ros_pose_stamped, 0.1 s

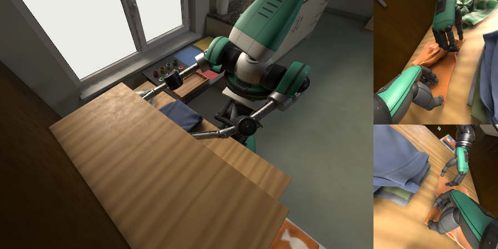R 594 -348 19, -1 1 -100, 11 99 1, 38, tips 15 20 125, 21 73 126, 4 73 125, -12 73 121, -27 76 109. L 609 -174 22, 0 -1 -100, -74 67 -1, 37, tips 15 -21 124, 21 -73 125, 4 -73 125, -12 -74 122, -28 -75 109. Base. Camera 824 254 949, -41 -41 -81, -65 76 -6
right_pose: {position: {x: 0.5941, y: -0.3481, z: 0.0193}, orientation: {x: -0.053, y: -0.999, z: -0.006, w: 0.003}}
right_gripper: {position: 0.0379}
right_thumb: {thumb_x: 0.0149, thumb_y: 0.0202, thumb_z: 0.1248}
right_index: {index_x: 0.0210, index_y: 0.0731, index_z: 0.1255}
right_middle: {middle_x: 0.0040, middle_y: 0.0733, middle_z: 0.1252}
right_ring: {ring_x: -0.0122, ring_y: 0.0733, ring_z: 0.1213}
right_little: {little_x: -0.0275, little_y: 0.0759, little_z: 0.1092}
left_pose: {position: {x: 0.6093, y: -0.1736, z: 0.0221}, orientation: {x: 0.404, y: -0.915, z: 0.004, w: 0.001}}
left_gripper: {position: 0.0372}
left_thumb: {thumb_x: 0.0149, thumb_y: -0.0211, thumb_z: 0.1241}
left_index: {index_x: 0.0209, index_y: -0.0734, index_z: 0.1252}
left_middle: {middle_x: 0.0042, middle_y: -0.0732, middle_z: 0.1251}
left_ring: {ring_x: -0.0123, ring_y: -0.0737, ring_z: 0.1216}
left_little: {little_x: -0.0278, little_y: -0.0755, little_z: 0.1092}
base: {forward: 0.0000, left: 0.0000, turn_left: 0.000}

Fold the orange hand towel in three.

right_pose: {position: {x: 0.5927, y: -0.3473, z: 0.0168}, orientation: {x: -0.048, y: -0.999, z: -0.004, w: -0.001}}
right_gripper: {position: 0.0377}
right_thumb: {thumb_x: 0.0150, thumb_y: 0.0203, thumb_z: 0.1248}
right_index: {index_x: 0.0210, index_y: 0.0725, index_z: 0.1250}
right_middle: {middle_x: 0.0041, middle_y: 0.0729, middle_z: 0.1253}
right_ring: {ring_x: -0.0132, ring_y: 0.0736, ring_z: 0.1214}
right_little: {little_x: -0.0275, little_y: 0.0762, little_z: 0.1092}
left_pose: {position: {x: 0.6078, y: -0.1727, z: 0.0207}, orientation: {x: 0.404, y: -0.915, z: 0.004, w: 0.001}}
left_gripper: {position: 0.0371}
left_thumb: {thumb_x: 0.0152, thumb_y: -0.0211, thumb_z: 0.1240}
left_index: {index_x: 0.0209, index_y: -0.0729, index_z: 0.1252}
left_middle: {middle_x: 0.0042, middle_y: -0.0728, middle_z: 0.1256}
left_ring: {ring_x: -0.0123, ring_y: -0.0736, ring_z: 0.1215}
left_little: {little_x: -0.0277, little_y: -0.0753, little_z: 0.1092}
